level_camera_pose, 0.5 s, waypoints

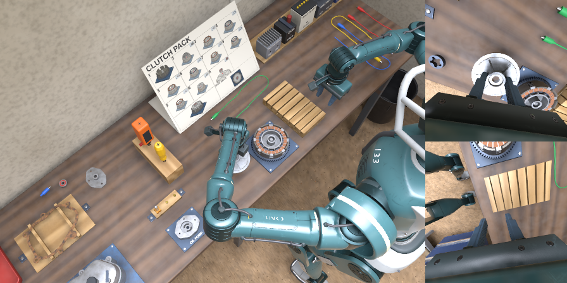R 336 1171 718, -2 100 0, -68 -2 74, 40. L 24 1238 536, 0 100 1, 57 -1 82, 39. Base. Camera 1328, -3 90 43, 100 4 0
R584793429498600500432498574040 L506810384500600501557499582039 B500500500

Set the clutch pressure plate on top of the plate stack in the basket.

L531805399500600500570500571030
